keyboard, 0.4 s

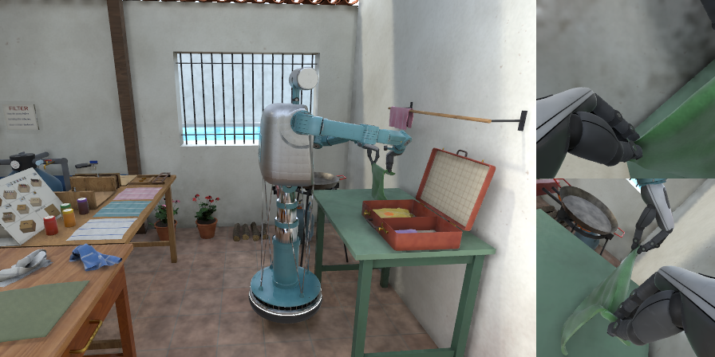R 698 446 1759, 0 100 0, 6 0 100, 0, tips 18 37 125, 21 52 126, 7 51 126. L 674 447 1966, 17 99 2, -98 17 -9, 0, tips 16 -37 126, 22 -52 126, 5 -52 126. Base. Camera 682, 0 27 96, 100 0 0

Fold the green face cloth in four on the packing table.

R> a6 f30 s1 L> a6 f30 s1
